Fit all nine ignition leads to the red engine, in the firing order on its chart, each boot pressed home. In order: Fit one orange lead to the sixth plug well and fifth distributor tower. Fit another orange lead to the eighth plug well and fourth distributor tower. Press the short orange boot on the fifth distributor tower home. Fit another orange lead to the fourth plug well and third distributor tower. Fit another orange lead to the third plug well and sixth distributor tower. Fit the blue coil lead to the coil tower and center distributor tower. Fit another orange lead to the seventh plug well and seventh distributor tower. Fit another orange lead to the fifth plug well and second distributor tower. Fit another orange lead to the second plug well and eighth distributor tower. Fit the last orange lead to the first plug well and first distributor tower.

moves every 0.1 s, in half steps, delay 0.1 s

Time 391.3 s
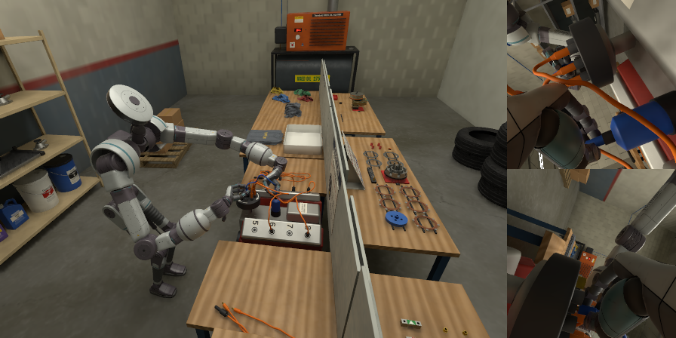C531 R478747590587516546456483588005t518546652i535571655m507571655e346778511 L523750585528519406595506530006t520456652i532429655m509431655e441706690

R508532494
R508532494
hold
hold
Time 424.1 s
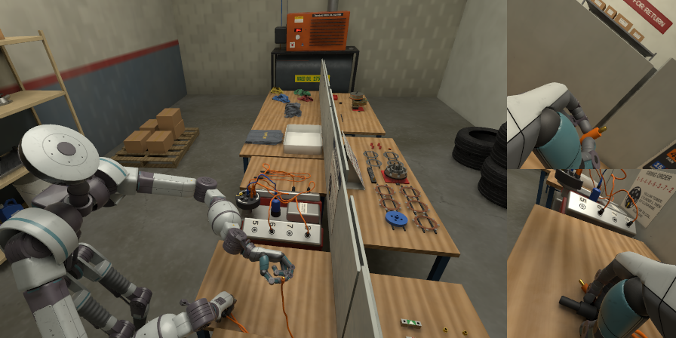C531 R454785419496599511562494578029t521533653i533581654m509582654e343768356 L518725410532534412406500466000t524452632i526424635m509444579e426715551

hold
Ri501503500
Ri500503501m500501502
Rt501501500i500503501
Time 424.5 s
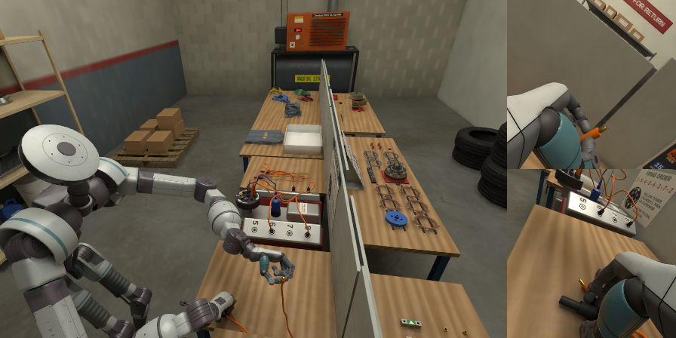C531 R454785419496599511562494578029t521533653i534582654m509582654e343768356 L518725410532534412406500466000t524452632i526424635m509444579e426715551

Ri500503501
hold
hold
Ri500504501
R498512500t500501500i500501501m500499501
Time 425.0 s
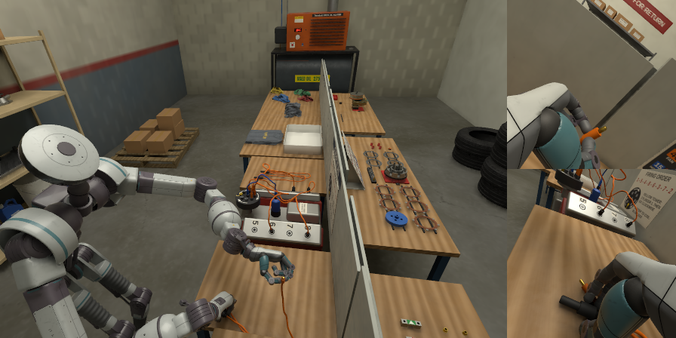C531 R454785419496599511562494578028t522534653i534582654m509582654e343768356 L517724410532534412406500466000t524452632i526424635m509444579e426715551

Rt500505500i500496500m500496500
Ri500494500m500495500
Rt499505500i500494500m500499500
R498512500t499505500i500494500
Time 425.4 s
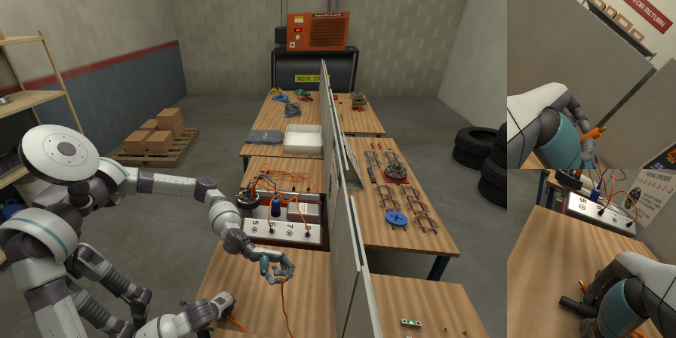C531 R455785419496599511562494578021t522538653i534578655m509581655e343768356 L518725410532534412406500466000t524452632i526424635m509444579e426715551

Rt500505500i500496500
Rt501510497i499494498m500494499
Rt503523492i498487495m500487496
Rt504534486i497480493m499481493
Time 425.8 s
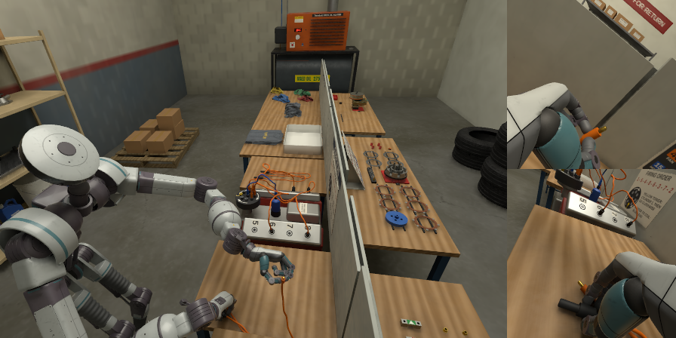C531 R455785419496599511562494578017t521541653i534577655m509580654e343768356 L518724410532534412406500466000t524452632i526424635m509444579e426715551

Rt505532486
hold
hold
Ri496480492
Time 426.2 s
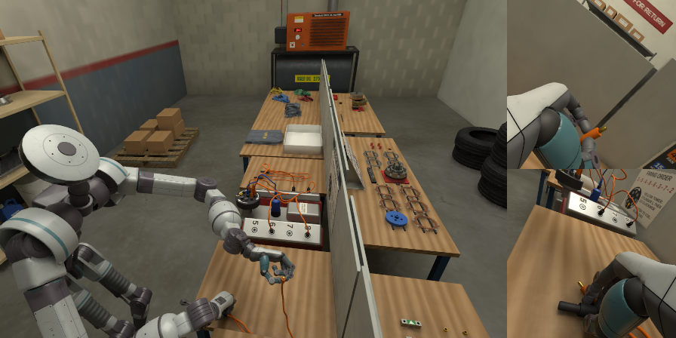C531 R455785420496599511562494578012t520545652i535576656m509578654e344768356 L518724410532534412406500466000t524452632i526424635m509444579e426715551

hold
hold
R488488500500502502500
R478462501
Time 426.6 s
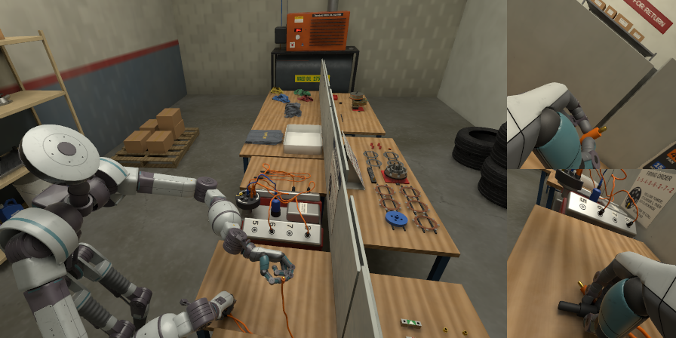C531 R454785420496599511562494578012t520545652i535576655m509578654e343768356 L518725410532534412406500466000t524452632i526424635m509444579e426715551

R474440505502500498500
R474432507504500496500
R472434509506502492500
R474436509510502488500
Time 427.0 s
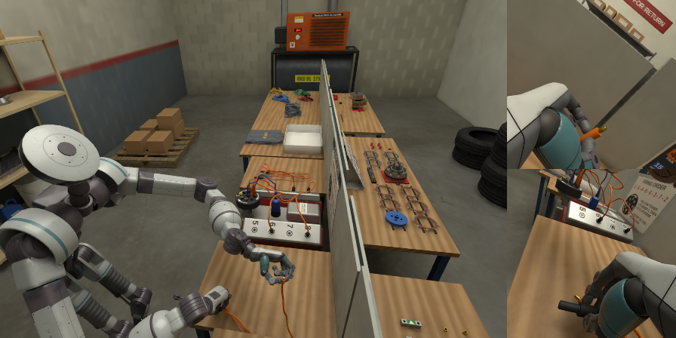C531 R449772421498599513563491577012t520544652i535576655m509577654e341767353 L518724410532534412406500466000t524452632i526424635m509444579e426715551

R474438511514502486500
R474436511515504484500
R474438513515504482500e468518507
R474438513517504483500
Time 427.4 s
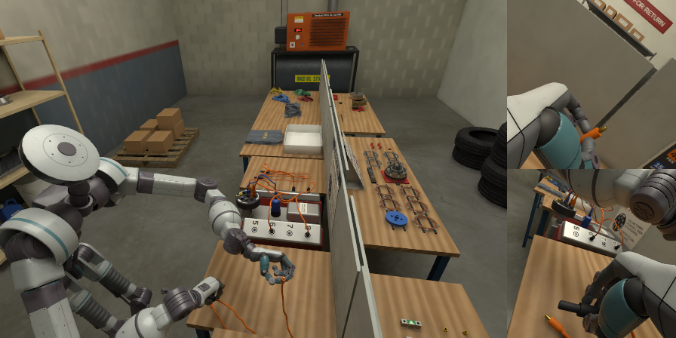C531 R444759423509597522563477574012t520544652i535576655m509577654e335769353 L518725410532534412406500466000t524452632i526424635m509444579e426715551

R474440513517504483500
R476438513517504483500
R478438513517504483500
R480438511517504483500
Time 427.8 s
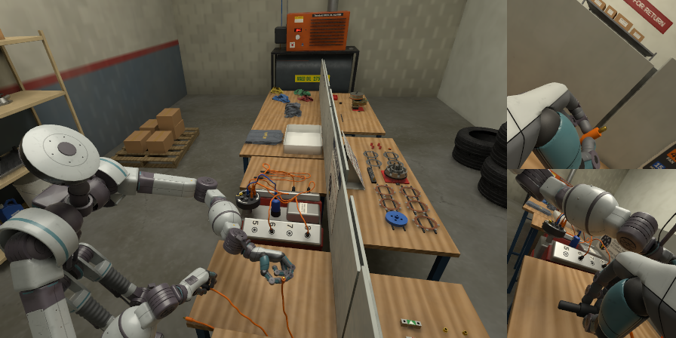C531 R440747426521593531561462569012t520544652i535576655m509577654e330772354 L518725410532534412406500466000t524452632i526424635m509444579e426715551

R482438507515502480500
R484436505515502480500
R488436504517504483500
R494436502517504483500
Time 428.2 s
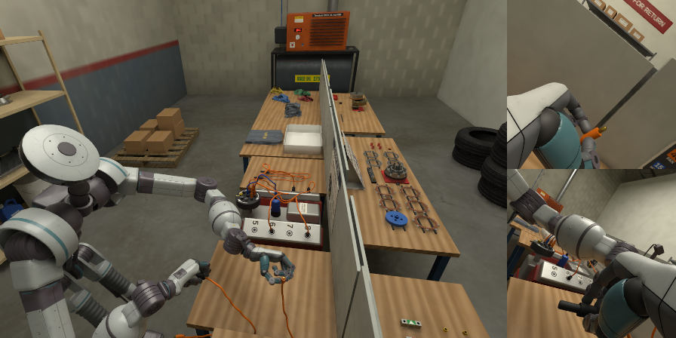C531 R436731428535584542556445562012t520544652i535576655m509577654e326775358 L518725410532534412406500466000t524452632i526424635m509444579e426715551

R496434500517504483500
R496434500515504482500
R496438498515504482500
R498448498513502484500
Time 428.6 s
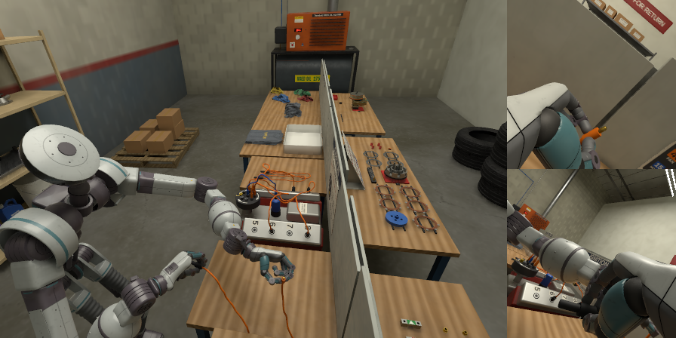C531 R435717429547573550550432553012t521544652i535576655m509576654e327777362 L518725410532534412406500466000t524452632i526424635m509444579e426715551

R498468500508502490500
hold
hold
hold
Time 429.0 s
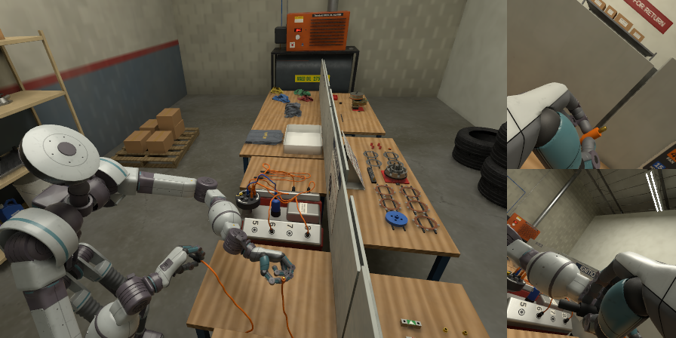C531 R435711429551568553547426549012t521544652i535576655m509576654e327778364 L518725410532534412406500466000t524452632i526424635m509444579e426715551

hold
hold
hold
hold
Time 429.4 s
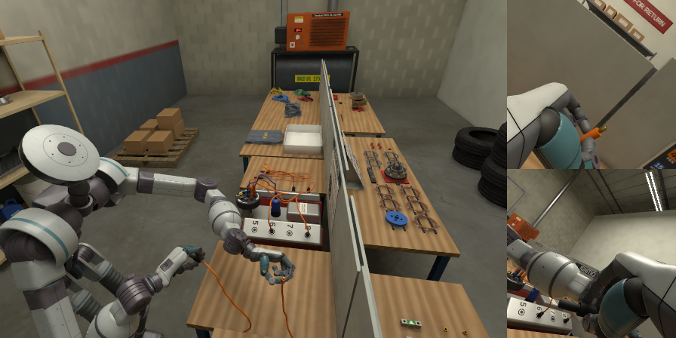C531 R435711429551568553547426549012t521544652i535576655m509576654e327778364 L518725410532534412406500466000t524452632i526424635m509444579e426715551

hold
B493500500
B480500500
B464500500
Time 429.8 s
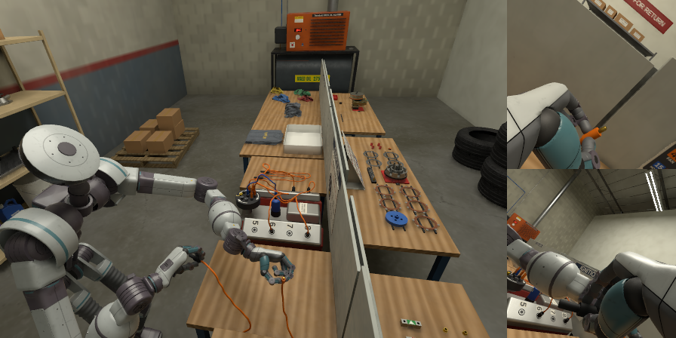C531 R435712429551568553547427549012t521544652i535576655m509576654e324778365 L517726410532535412406499466000t524452632i526424635m509444579e423715552

B451501500
B444501500
R492494502498500498500 B445501500
B453501500
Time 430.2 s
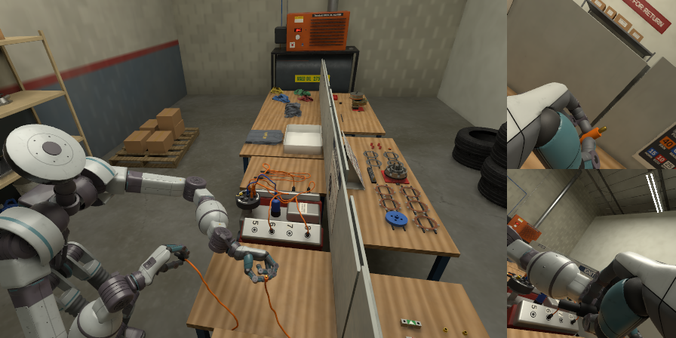C531 R416711432551568553547426549012t521544652i535576655m509576654e308778367 L499724413532534411406500466000t524452632i526424635m509444579e408715554

B467500500
R510506498 B483500500
hold
hold
